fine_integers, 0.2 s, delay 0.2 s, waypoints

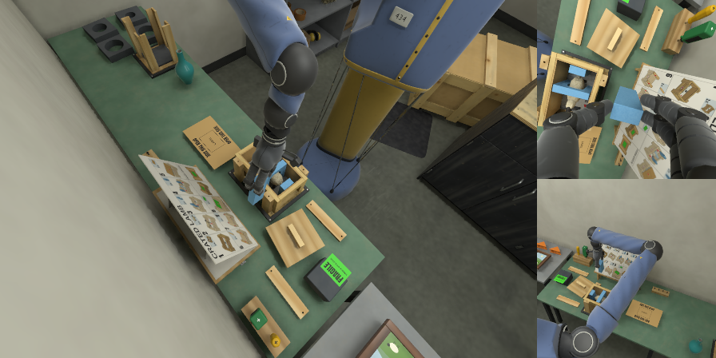R 832 -210 391, 20 -2 -98, 98 -10 20, 43, tips 0 -33 177, 15 31 178, -15 34 178. Base. Camera 1121 -85 1059, -40 -15 -90, -47 88 6
83162,-20992,39083,22174,20059,2058,4348,0,-3342,17673,1517,3144,17773,-1517,3368,17828,0,0,0

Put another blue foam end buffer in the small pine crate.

77375,-24486,37796,22351,20473,1529,4112,0,-3124,17622,1517,3159,17769,-1517,3080,17735,-13,-10,-7
